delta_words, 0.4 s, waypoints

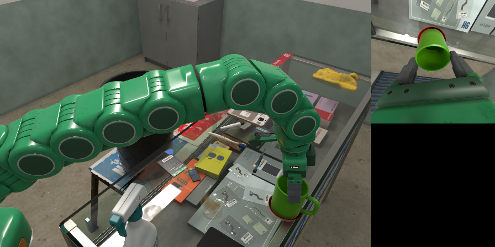R 273 572 482, 20 98 -5, 23 0 97, 78. Camera 1577, 0 62 79, 100 0 0

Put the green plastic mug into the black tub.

R up 4 tipaway 0 close 6
